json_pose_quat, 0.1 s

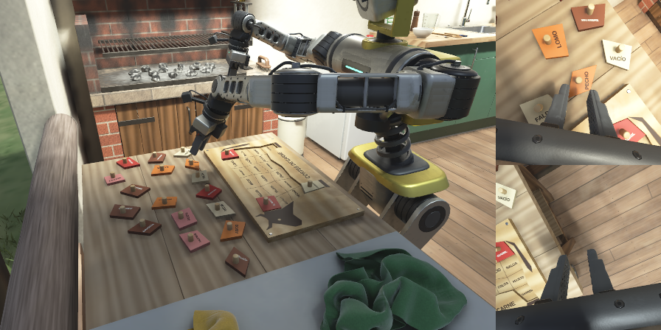R 315 -422 171, 24 -4 -97, -15 -99 0, 25. L 476 -176 67, 35 -33 -88, -68 -73 0, 25. Base. Camera 613 746 498, -26 -84 -47, -95 30 0
{"right": {"position": [0.315, -0.422, 0.171], "rotation": [0.011, 0.990, -0.072, 0.122], "gripper": 0.025}, "left": {"position": [0.476, -0.176, 0.067], "rotation": [0.091, 0.902, -0.354, 0.230], "gripper": 0.025}, "base": [0.000, 0.000, 0.000]}

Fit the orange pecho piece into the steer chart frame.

{"left": {"position": [0.483, -0.182, 0.051]}}
